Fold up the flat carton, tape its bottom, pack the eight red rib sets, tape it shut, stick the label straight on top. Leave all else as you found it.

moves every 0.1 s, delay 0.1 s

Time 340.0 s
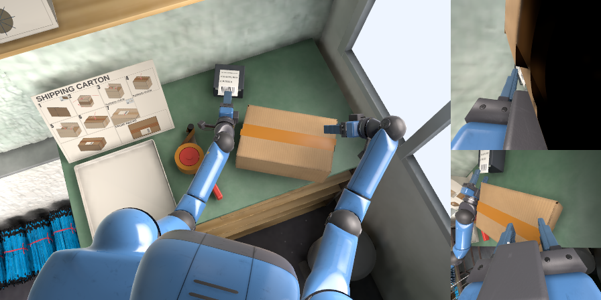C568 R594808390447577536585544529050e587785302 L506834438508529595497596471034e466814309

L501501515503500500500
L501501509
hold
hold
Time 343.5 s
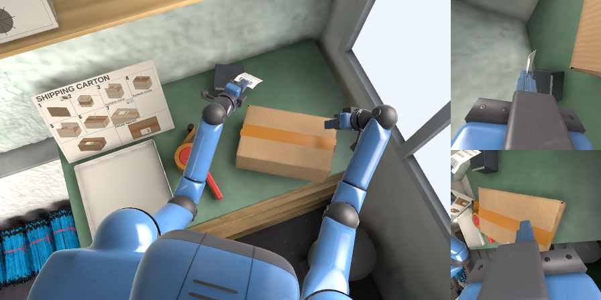C568 R589807393452583528588546515000e584780307 L523805434550545574478589461000e468809321

R489497505491505498500 L534487478500531496500
R490496504491506497500 L533488479501530495500
R490496504491506497500 L533491479502530495500
R489496505491506498500 L532493478503530495500
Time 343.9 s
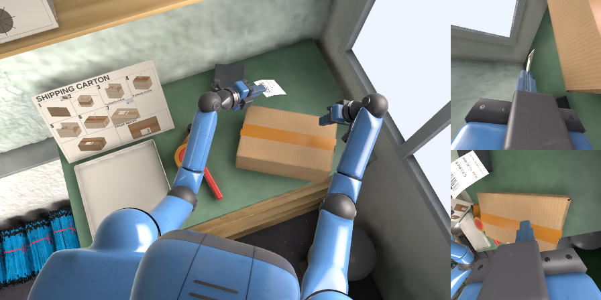C568 R584805395457588520590544501000e581775312 L538799424580542543467591473000e468805328

R488496504492505498500 L530499475504530494500
R489497503492505498500 L527505471504530495500
R488497503492505498500 L522511465504529496500
R489498502493505498500 L517514464504527497500
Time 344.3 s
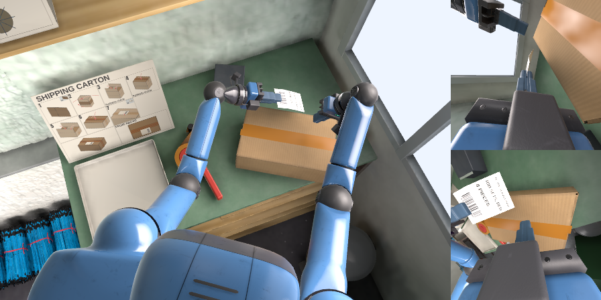C568 R579804397461591512591541488000e578769317 L552799412594534504467594495000e471799336

R494499501 L509510477502516498500
R498499500499501499500
R500499500 L500500499500501500500
hold
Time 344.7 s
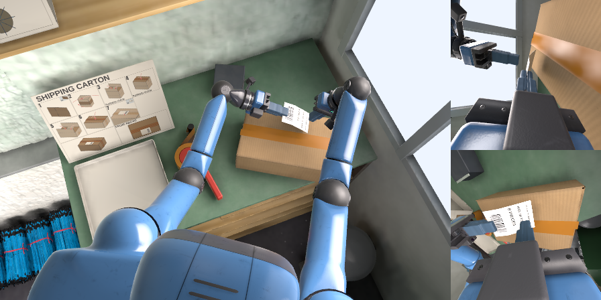C568 R576804398463593507591537481000e576766319 L556803402593530481470595506000e474796339

L500500500
hold
hold
hold
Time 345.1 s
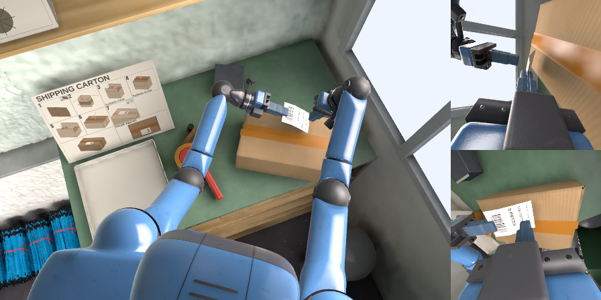C568 R576804398463593507591537481000e576766319 L556803402593530481470595506000e474796339

L501500500
hold
hold
hold
R499502500 L500506499
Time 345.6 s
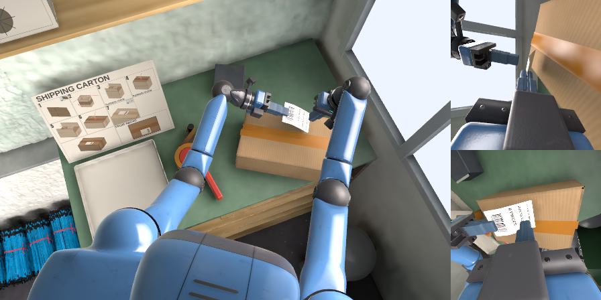C568 R576803398463593507591537481000e576766319 L557803402593530481470595506000e474795339

R498504500500499500500 L500512499
R497504499 L500514499
R497505499 L500513499500499502500
R496510500 L497513500501499508500
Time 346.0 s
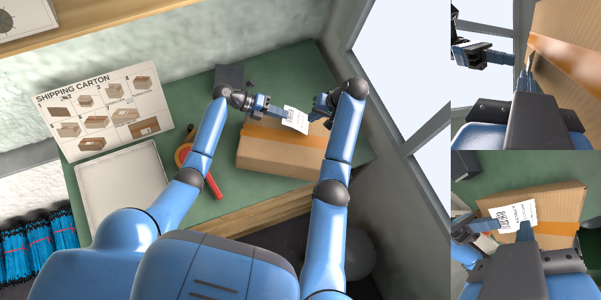C568 R576805398463593507591537482000e575766319 L557807402593530481470595506000e474796339

R494515501 L494512501503500514500
R492520501 L494512501504500517500
R490523501 L496513501503500518500
R492520501 L497514500503500517500
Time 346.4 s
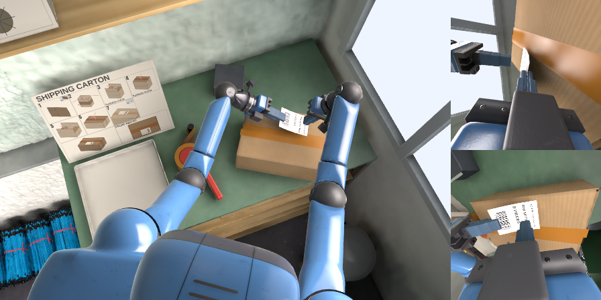C568 R573813399463593507591537482000e574769318 L554814402585551484450586510000e475796338

R495517501 L499512500503500514500
R498516500 L500508500
R499514500 L500502500500500502500
R500508500
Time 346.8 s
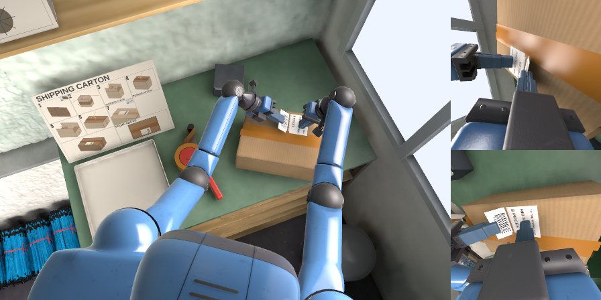C568 R571821399463593507591537482000e572770318 L554818403576564486438577513000e478794339

hold
R500504500500500500500
hold
L499501499500500500514
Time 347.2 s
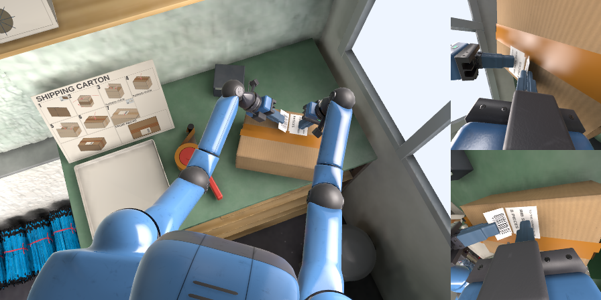C568 R571821399463593507591538482000e572770318 L554818403575564486437577513000e478794339

hold
hold
hold
hold
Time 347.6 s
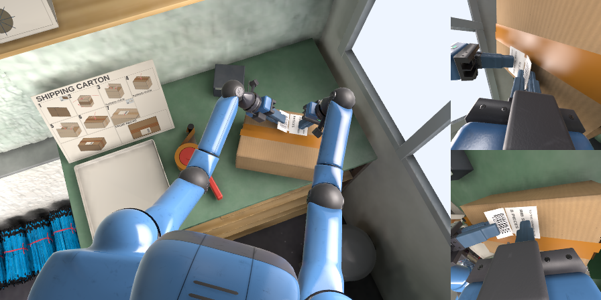C568 R571821399463593507591538482000e572771318 L554818403575564486437577513014e478794339

L500499500
L500500501
L495499502
L488498503
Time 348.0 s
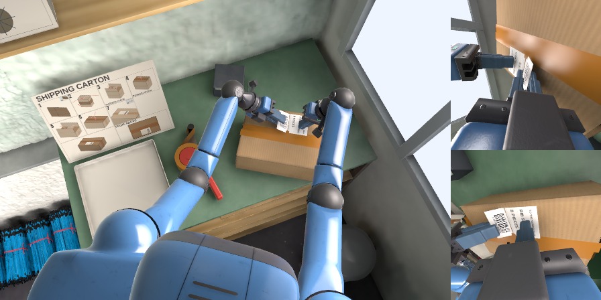C568 R571821399463593507591538482000e572771318 L553818402575564486437577513014e478794339

L479496505
L472493506
L464484507
L462477508
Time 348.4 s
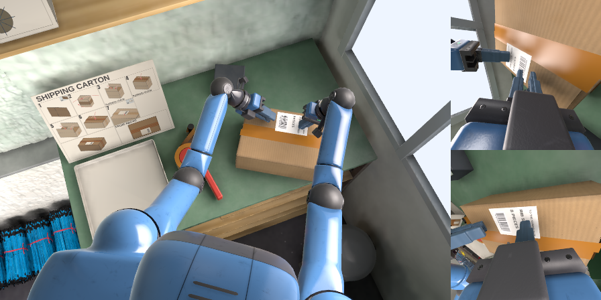C568 R571821399463593507591538482000e572771318 L543815404575564486437577513014e474795339

L476484505
L493495502
hold
hold
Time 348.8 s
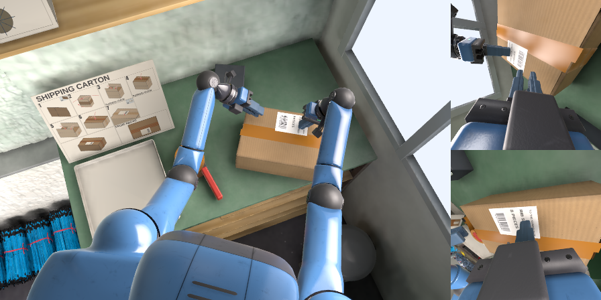C568 R571821399463593507591537482000e572771318 L534809406576564486437577513014e469795341

hold
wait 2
L500501502
hold
hold
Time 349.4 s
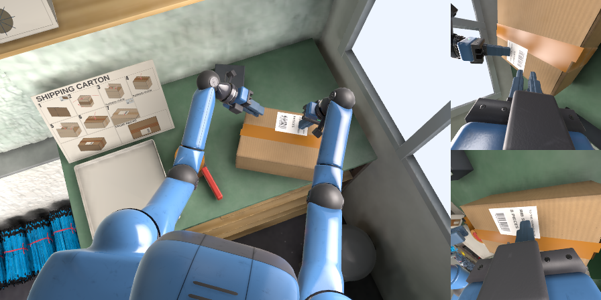C568 R571821399463593507591538482000e572771318 L534810407575564486437577513014e469795341

hold
R496498501
R491492502
R481492504
R476497504
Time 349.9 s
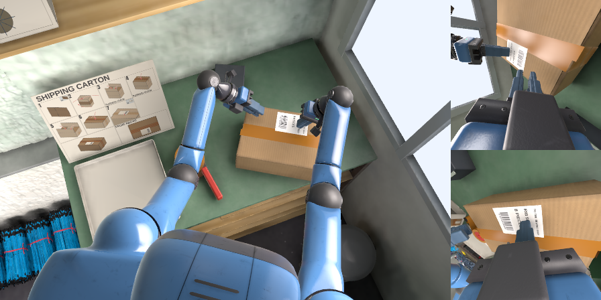C568 R568819400463593507591538482000e571771318 L535810407575564486437577512014e469795341

R482505502
R491511501
R497508500
R500504500
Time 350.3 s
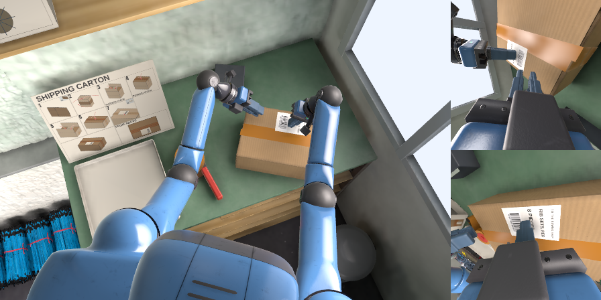C568 R561821401463593507591537482000e568771319 L534810407575564486437577513014e469795341

hold
hold
R496497501
R491491502
R482491504
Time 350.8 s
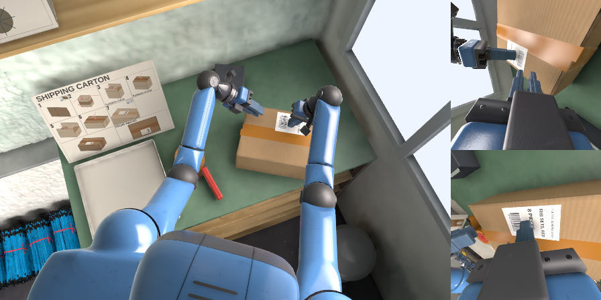C568 R561821401463593507591537482000e567771319 L534810407575564486437577513014e469795341

R476497504
R482506502
R492512501
R498509500
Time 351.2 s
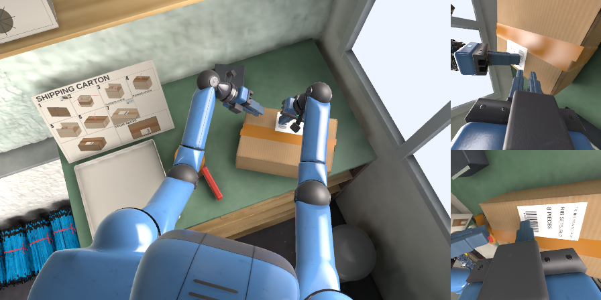C568 R552820403463593507591537482000e563770320 L534810407575564486437577513014e469795341

R499504500
hold
hold
R504487501500500500540 L499495502500500500540
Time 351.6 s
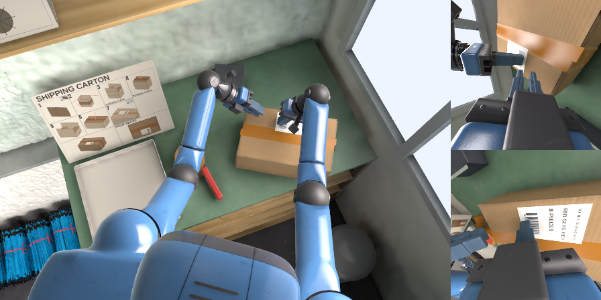C568 R552821403463593507591538482000e563770320 L535810407575564486437577513014e469795341

R510469502500501500540 L498489502501500500540
R518456506501502499540 L496481504502500498540
R524453508502502499540 L494474505503499497540
R526453509502503499540 L493471505504499497540
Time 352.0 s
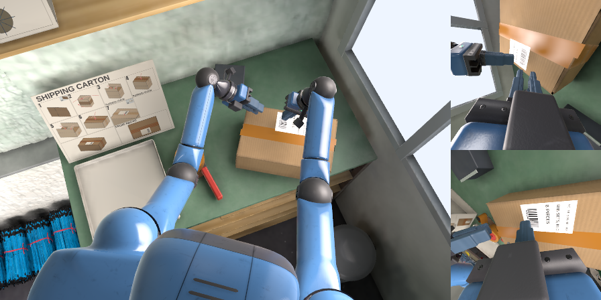C568 R556810404464593508591537481000e565767321 L533805408576563487438577514019e469794343

R524459508502503499540 L494473504503499497500
R514476505501502499535 L496484503
R505493502 L499495502501500499500
hold
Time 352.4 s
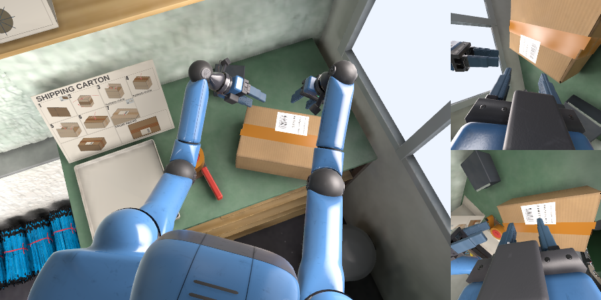C568 R566793407466593512591536478053e570756324 L531795410579561491441579516059e468792345

hold
L500500499
hold
R499499499 L500499498
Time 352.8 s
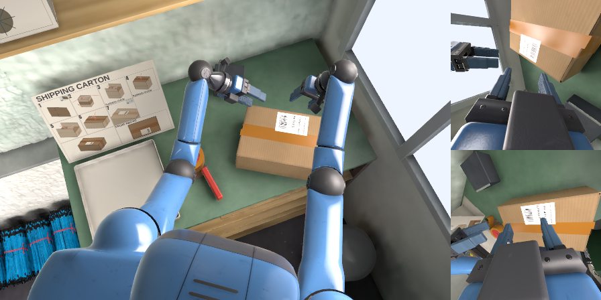C568 R566793408466593512591536478059e570756324 L531795410579561491441579516059e468792345

L500499498
hold
hold
hold
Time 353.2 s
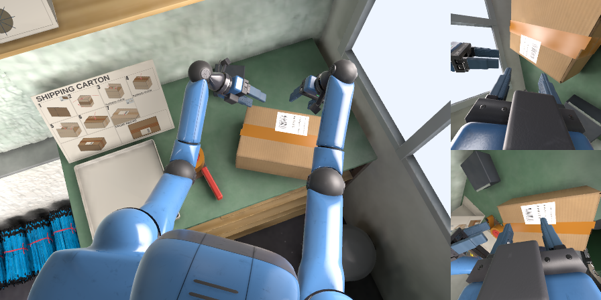C568 R566793408466593512591536478059e570756324 L531794410579561491441579516059e468792344

hold
hold
hold
hold
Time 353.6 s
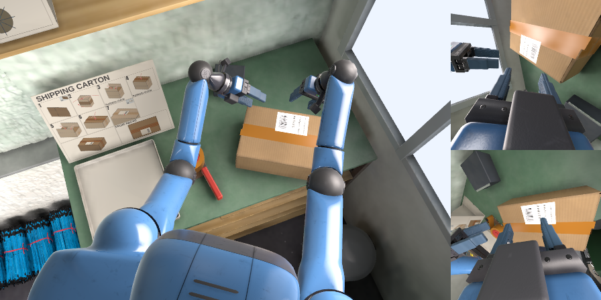C568 R566793408466593512591536478059e570756324 L531794410579561491441579516059e468792344

hold
hold
hold
hold
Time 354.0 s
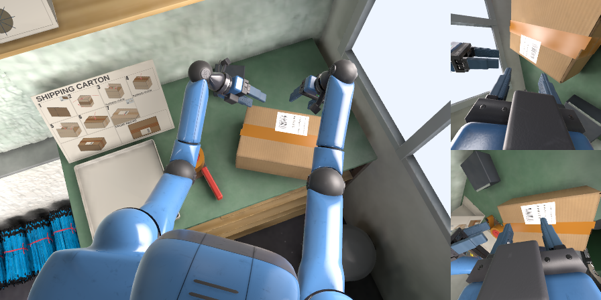C568 R566793408466593512591536478059e570756324 L531794410579561491441579516059e468792344

done
